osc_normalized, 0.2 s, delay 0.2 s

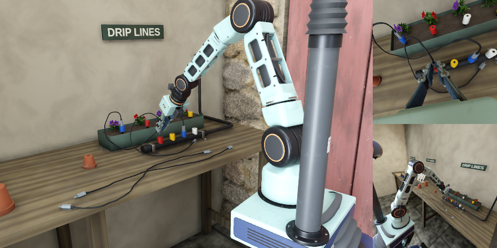R 645 -125 107, 65 -12 -75, -19 -98 0, 13. Base. Camera -280 740 471, 65 -71 -27, -75 -67 -2

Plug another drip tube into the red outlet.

[0.002, 0.001, -0.045, 0.000, 0.000, 0.000, 0.99, 0.000, 0.000, 0.000]
